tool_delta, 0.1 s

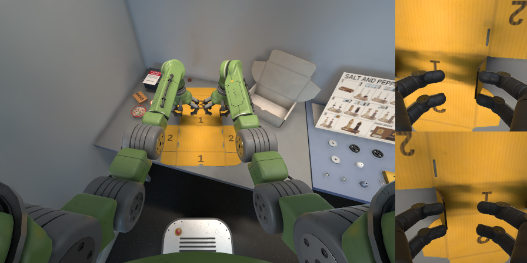R 90 656 537, -15 99 1, -99 -15 1, 42, tips 18 -29 130, 18 29 131, -18 29 131, -18 -29 131. L -56 657 537, 15 99 0, -99 15 0, 43, tips 18 29 131, 18 -29 130, -18 -29 130, -18 30 131. Base. Head 0 57. Camera 731, 0 84 54, 100 0 0

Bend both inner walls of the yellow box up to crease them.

R517464484502501500499t500500500i500500500m500500500r500500499 L516537484497501500499t500500500i500501500m500501500r500499500 B500500500
